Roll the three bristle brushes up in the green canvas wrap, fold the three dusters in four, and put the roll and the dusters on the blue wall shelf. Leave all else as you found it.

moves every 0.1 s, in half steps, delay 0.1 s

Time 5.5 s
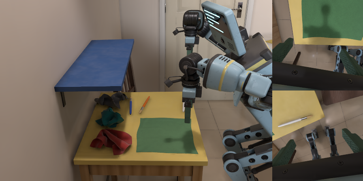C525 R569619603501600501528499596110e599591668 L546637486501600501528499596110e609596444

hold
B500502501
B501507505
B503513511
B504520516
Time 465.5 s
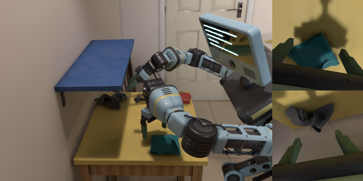C525 R483646582424564506493500400080e582626628 L512664496501600500576499565108e541620425

L500508498
L500516498
L500526500
L500532500
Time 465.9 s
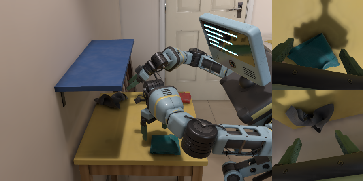C525 R483646582424564506493500400080e582626628 L512665495501600500576499565108e541621425

L504536496
L510534492e501512482
L520522489e503506478
L532506491e505498476
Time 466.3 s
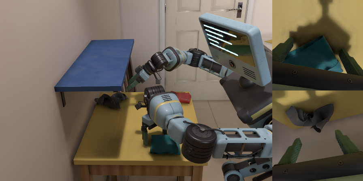C525 R483647582424564506493500400080e582626628 L513673495501600500576499565108e541624423

L542500490
L546500492500500500500
L544500494
L542500496
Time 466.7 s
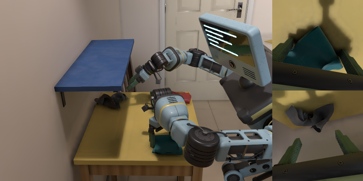C525 R483646582424564505493500400080e582626628 L521673493501600500576500565108e542624418

L542500496
L542500496
L544500496
L542500496
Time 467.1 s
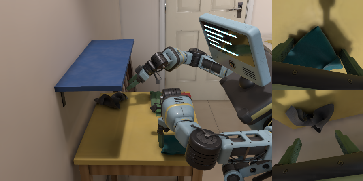C525 R483646582424564505493500400080e582626628 L530673492501600500576500565108e542624415

L538500496e504492490
L532500497
L522500497
L514500499
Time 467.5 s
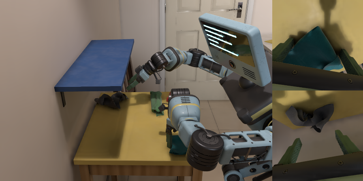C525 R483646582424564505493500400080e582626628 L539673491501600500576500565108e543623414

L508500500
hold
hold
hold
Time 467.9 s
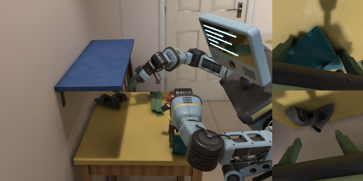C525 R483646582424564506493500400080e582626628 L541673491501600500576499565108e543623413

L494488504
L488472508502500502493
L486450505506500506500
L486436499510500510493
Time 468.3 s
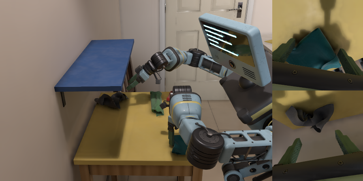C525 R483647582424564506493500400080e582626628 L539668492499600502576499565101e543621414

L482434489517502513500
L477442483521502517493
L473452471523504519500e527492435
L471456463525504521493
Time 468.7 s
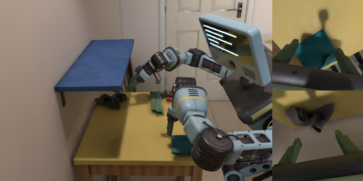C525 R483646582424564505493500400080e582626628 L535656489489598514577499564087e546618407

L470460459527504521500
L472464457525504521493
L476466459525504521500
L483468465525506521493
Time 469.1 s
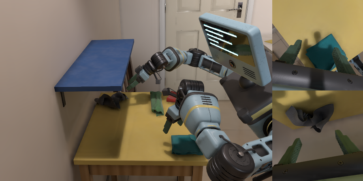C525 R483647582424564505493500400080e582626628 L528647479473590535579500561073e556621388

L485470469527506519500
L487472473527506519493
L489476476523506517500
L493480480519506513493
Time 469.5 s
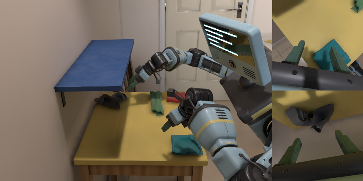C525 R483646582424564505493500400080e582626628 L525641473463577552582500558059e566626376

L495486486514506509500
L498492490510504508493
L498496496
L498498500502500500495
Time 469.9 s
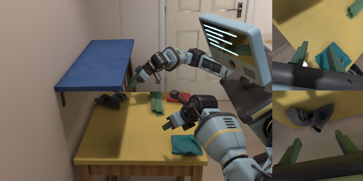C525 R483646582424564506493500400080e582626628 L524639471461571559583500555045e571629371

hold
hold
R504508506500504500495
R509516514500508502500
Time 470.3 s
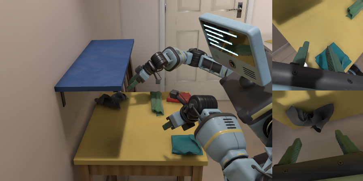C525 R483647582424564506492500400075e582626628 L524639471461571559583499555040e570629371

R511526524500512502493
R513534529500514502500
R511542532500516502493
R505544534500518504500
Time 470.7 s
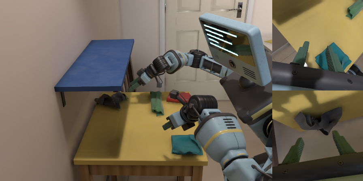C525 R486654588424563514482500402061e585629631 L524639471461571559583499555040e570629371

R499548532500518504493
R495550532500516502500
R485548531500514500493
R477546527500512500500
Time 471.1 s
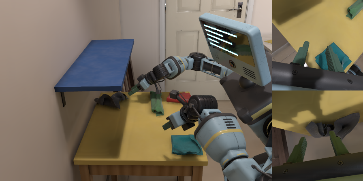C525 R485663594425562522471500404048e586633631 L524639471461571559583499555040e570629371

R473538519500508500495
R473528515e486504491
R478518511 Le502492500
R484512507
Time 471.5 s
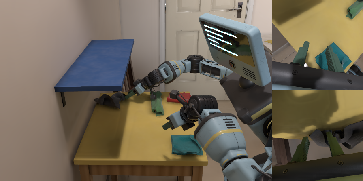C525 R479670598426562526467500406042e583636629 L524639471461571559583499555040e570629371

hold
hold
hold
R500500500
R498500500500500500494
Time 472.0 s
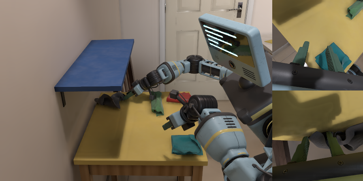C525 R478671599426562526467500406042e582636629 L524639471461571559583499555040e571628371

R496500502
R494500502502500500493
R494500502
R496500500500500500497
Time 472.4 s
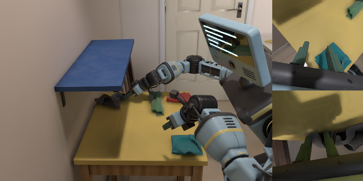C525 R477671599426561526467500406029e581636628 L524639471461571559583499556040e571628371

hold
hold
R500500500500500500493
hold
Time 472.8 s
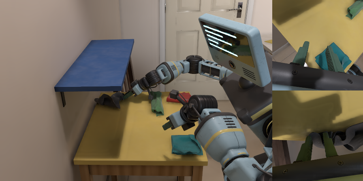C525 R477671599426562526467500406019e581636628 L524639471461571559583499555040e571628371

R498500500500500500493
hold
R500500500
hold
R500500500500500500496
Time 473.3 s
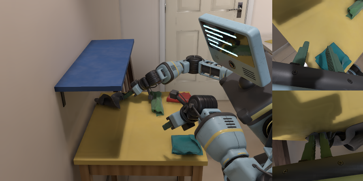C525 R477671599426562526467500406012e581636628 L524639471461571559583499555040e571628371

R500500500
R500500500500500500497
hold
hold
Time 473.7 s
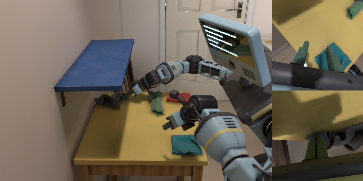C525 R477671599426562526467500406002e581636628 L524639471461571559583499555040e571628371

hold
R500500500500500500497
R500500500500500500504
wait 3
R506488494502494500500
R509476484506488498500
R515462473508482498500
R519456463510478498500
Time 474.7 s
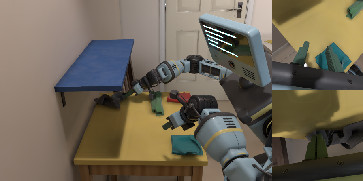C525 R478668597425561523473503404002e582634629 L524639471461571559583499555040e571628371

R522454455514474497500
R522454447518472497500e500474498
R520458441520474497500e492468490
R517462435522474497500
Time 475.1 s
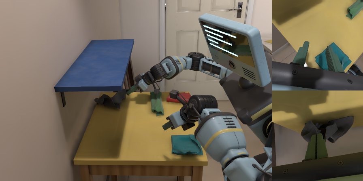C525 R482659588422561516489512401002e583631629 L524639471461571559583499555040e571628371

R517466433524474497500
R515470433524474497500
R515468431522474497500
R515466433522474497500
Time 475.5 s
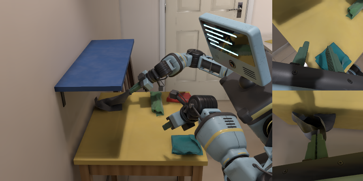C525 R486651572421560511511531405002e578624625 L524639471461571559583499555040e571627371

R517464433524474497500
R516462437524476499500e479464473
R516460439524478499500e481460469
R516458441528480501500e481462469
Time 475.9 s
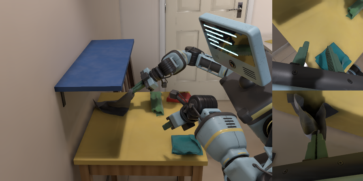C525 R489644560420560507526544414002e575620621 L524639471461571559583499555040e571627371

R516456441528480501500e480458463
R516452441528480501500e480458459
R516452443528480499500e480468461
R516452445528480501500e478480461
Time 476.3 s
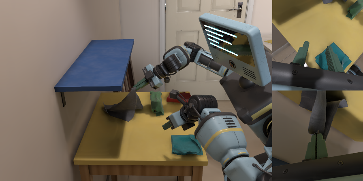C525 R493633546419558507539562432002e570609611 L524639471461571559583499556040e571628371

R514452449528480501500e478484461
R514450451528480501500e478488461
R516448453528480501500e484480463
R514450457528482503500e486480463
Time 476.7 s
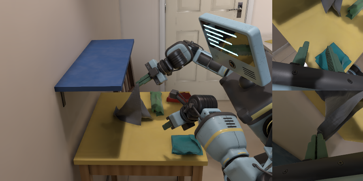C525 R496623535418557506548574453002e565606602 L524639471461571559583499556040e571628371

R514446461528482503500e486482461
R515448463530482503500
R517446463530482503500
R515446465528482503500e501468466
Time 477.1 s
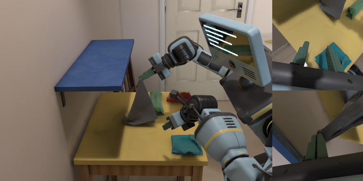C525 R499613528416554507551582474002e564602596 L524639471461571559583499555040e571628371

R513446469528482503500e495482466
R511448476530482503500e499480470
R509450478530482503500e505474476
R509452482528484505500e503480478
